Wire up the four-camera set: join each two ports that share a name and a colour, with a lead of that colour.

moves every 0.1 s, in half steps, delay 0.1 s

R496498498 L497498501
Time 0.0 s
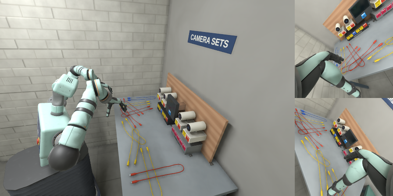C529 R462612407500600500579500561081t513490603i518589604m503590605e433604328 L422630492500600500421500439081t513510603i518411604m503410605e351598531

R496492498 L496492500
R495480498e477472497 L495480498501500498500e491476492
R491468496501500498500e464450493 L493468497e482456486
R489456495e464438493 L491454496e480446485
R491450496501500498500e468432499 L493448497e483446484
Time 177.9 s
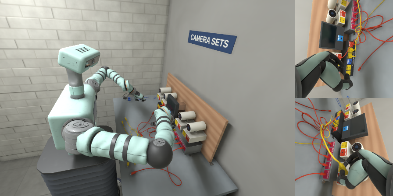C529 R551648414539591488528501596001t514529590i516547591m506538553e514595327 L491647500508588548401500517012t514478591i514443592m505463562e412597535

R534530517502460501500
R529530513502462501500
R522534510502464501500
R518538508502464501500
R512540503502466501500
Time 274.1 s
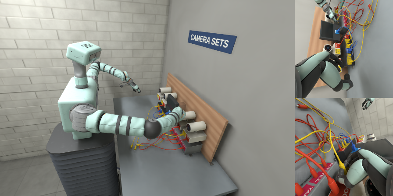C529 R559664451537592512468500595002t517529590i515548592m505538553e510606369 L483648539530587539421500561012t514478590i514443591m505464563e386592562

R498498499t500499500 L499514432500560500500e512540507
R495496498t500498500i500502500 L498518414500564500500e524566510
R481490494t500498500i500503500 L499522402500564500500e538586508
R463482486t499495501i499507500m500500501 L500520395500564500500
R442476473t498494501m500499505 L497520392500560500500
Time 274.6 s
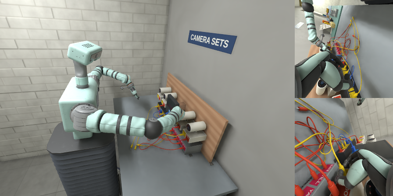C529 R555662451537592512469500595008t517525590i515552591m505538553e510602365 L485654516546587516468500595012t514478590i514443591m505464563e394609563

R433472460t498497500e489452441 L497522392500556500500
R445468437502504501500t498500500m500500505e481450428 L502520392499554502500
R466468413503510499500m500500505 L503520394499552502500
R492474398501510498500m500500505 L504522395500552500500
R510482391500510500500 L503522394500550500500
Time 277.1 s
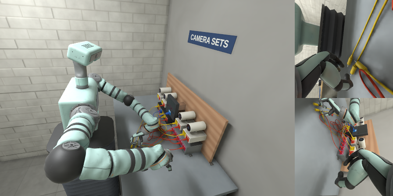C529 R536647355548588492516500599012t514522591i514556591m505537562e454577305 L489687416492587452599500484012t514478590i514443591m505464563e469637485

L498496504
R496494505
hold
hold
hold
L496512500500502500500
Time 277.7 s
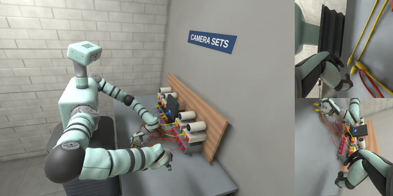C529 R535647355548588492516500599012t514522591i514556591m505537562e454577305 L489687416492587452599500484012t514478590i514443591m505464563e469637485

L494526499500504500500
L493528501e497504488
L495522502499502497500t500497500i500502500e501498492
L497516501t500495500i500505500e501498492
L497510501e501498492
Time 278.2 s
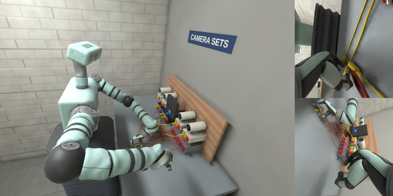C529 R535647355548588492516500599012t514522591i514556591m505537562e454577305 L488693416491587452598500482010t514476590i515445591m505464563e469638483

Le502498495
L499512502t500498500i500503501
Li500503501e502498496
Lt500498500
Lt500498500i500504501e503496499
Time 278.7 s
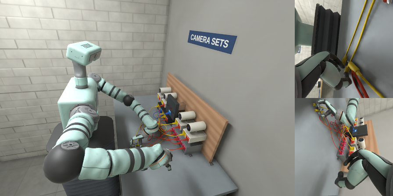C529 R535647355548588492516500599012t514522591i514556591m505537562e454577305 L488693416490587452598501482004t514472591i515447591m505464563e470636483

Lt500498500
Lt500497500i500503501
Lt500497500i500504501
Lt500497500i500503501
Lt501496497i501503499m500500499
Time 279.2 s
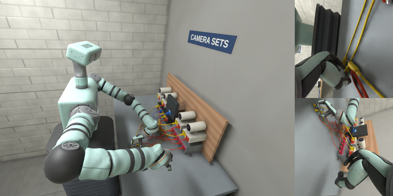C529 R535647355548588492516500599012t514522591i514556591m505537562e454577305 L488693416490587452598501482000t514471591i515452591m505464563e471634483

Lt502490493i502508495m500500497
Lt503485490i503512492
Lm500500497
Lt502484490i502512493m500500497
Li502512494
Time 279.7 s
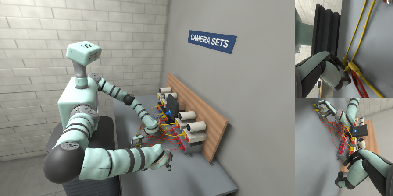C529 R535647355548588492516500599012t514522591i514556591m505537562e454577305 L488693416490587452598501482000t515471591i516452589m505464559e470634483

L499510502t502488493i502509496
L499502502t500496498i500502499m500500501
L496492498499500497500t500500499i499499500m500500502
L494480493t501501499i498498500
L493474486t501503500i499497501
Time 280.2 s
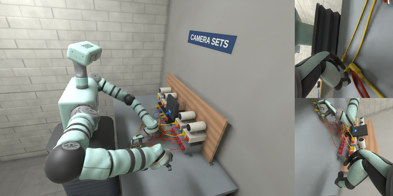C529 R536647355548588492516500599012t514522591i514556591m505537562e454577305 L488692415491588452598500482000t514471590i516452589m505464559e471634483

L491478476t500507500i498493501m500500501e508478482
L490486472t500506501i499494502m500500502e509476475
L494492484t500504500i499495502e504486482
L497496497m500500502e501496492
Li500498501
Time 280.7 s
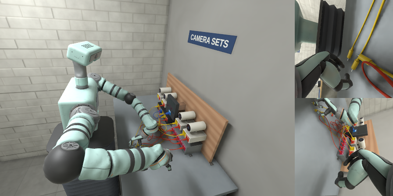C529 R535647355548588493516500599012t514522591i514556591m505537562e454577305 L487689410491588452598500482011t514477591i515445591m505464561e472630480

Li500499500
L498500505500502500500
L501510513500508500500
L504520521500510500500
L505520524500506500500
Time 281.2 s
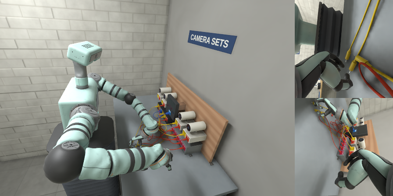C529 R535647355548588492516500599012t514522591i514556591m505537562e454577305 L488692412489587453598500478011t514477591i515444591m505464562e472631479

L502516520t500497500i500503500
L500512515t500495500i500505500
L500506511
Li500505500
L497498503i500505500
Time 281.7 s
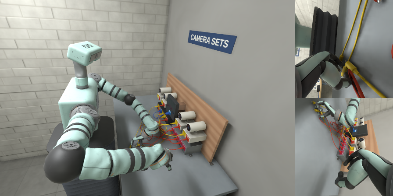C529 R535647355548588492516500599012t514522591i514556591m505537562e454577305 L489695416489587453597500477004t514473591i515448592m505464562e471633480

Lt500499500
Lt500503500i500501500
Lt501496497i501505497m500500499
Lt501489494i502511493m500500497
Lt502484492i503515491
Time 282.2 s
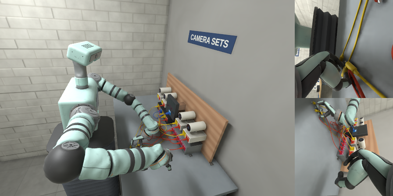C529 R535647355548588492516500599012t514522591i514556591m505537562e454577305 L488695416489588453597500477002t515473590i515452591m506464561e471633481

Lt501489496i502510495m500500497
Lt501494497i501507497m500500497
Lt501493497
Lm500500498
Lt501496498i501503498m500500501
